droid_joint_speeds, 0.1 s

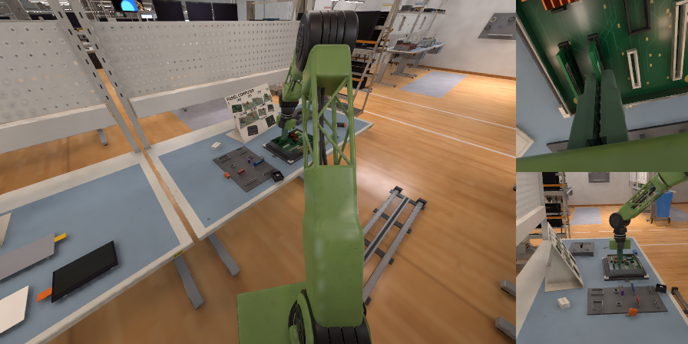R joints 8 40 91 0 49 -129, 906 -125 66, 0 0 -100, -86 -51 0, 2. Torso joints 550. Base. Camera 23 181 618, 74 -12 -66, -16 -99 0

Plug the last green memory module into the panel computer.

[-0.01, 0.03, 0.02, 0.00, -0.05, 0.01, 1.00, -0.001, 0.000, 0.000, 0.00]
